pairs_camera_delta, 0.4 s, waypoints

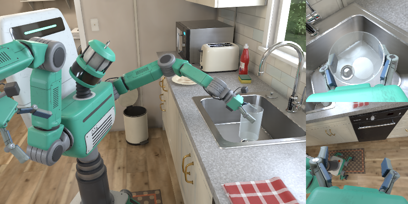R -278 85 627, 69 56 46, -9 69 -72, 116. L 469 63 1186, 79 61 -8, -39 40 -83, 97. Base. Camera 1525, -4 -91 -42

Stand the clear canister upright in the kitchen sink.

R: position x=+0 y=+0 z=+0 | L: position x=+34 y=+69 z=+17 rotation rx=+0.0 ry=-0.4 rz=-0.3 grip=-10 | base forward=+0 left=+0 turn_left=+0.0
